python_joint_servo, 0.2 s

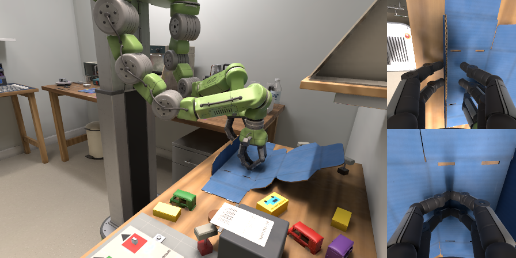R joints -21 18 15 73 135 130 -27, 530 -18 795, 3 4 -100, -100 -3 -3, 0, tips 19 -6 144, 18 3 144, -18 2 144, -18 -7 144. L joints -20 -25 58 81 128 133 -28, 443 78 850, 17 0 -99, 99 4 17, 30, tips 18 23 147, 18 -23 147, -18 -20 146, -18 23 147. Torso joints 693. Base. Camera 732 -762 1199, -49 80 -34, 85 53 3
right.servo_j([-0.364, 0.306, 0.270, 1.267, 2.353, 2.265, -0.480])
right.gripper.move(0.000)
right.move_thumb(0.019, -0.006, 0.144)
right.move_index(0.018, 0.003, 0.144)
right.move_middle(-0.018, 0.002, 0.144)
right.move_ring(-0.018, -0.007, 0.144)
left.servo_j([-0.355, -0.434, 1.013, 1.409, 2.227, 2.320, -0.481])
left.gripper.move(0.030)
left.move_thumb(0.018, 0.023, 0.147)
left.move_index(0.018, -0.023, 0.147)
left.move_middle(-0.018, -0.020, 0.146)
left.move_ring(-0.018, 0.023, 0.147)
torso.move(0.693)
base.move(0.000, 0.000, 0.000)

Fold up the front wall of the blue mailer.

right.servo_j([-0.352, 0.312, 0.243, 1.252, 2.400, 2.220, -0.466])
right.move_thumb(0.019, 0.017, 0.131)
right.move_index(0.018, -0.031, 0.121)
right.move_middle(-0.018, -0.029, 0.121)
right.move_ring(-0.018, 0.025, 0.123)
left.servo_j([-0.369, -0.468, 1.014, 1.438, 2.222, 2.324, -0.469])
left.move_middle(-0.018, -0.021, 0.146)
left.move_ring(-0.018, 0.022, 0.147)
torso.move(0.692)
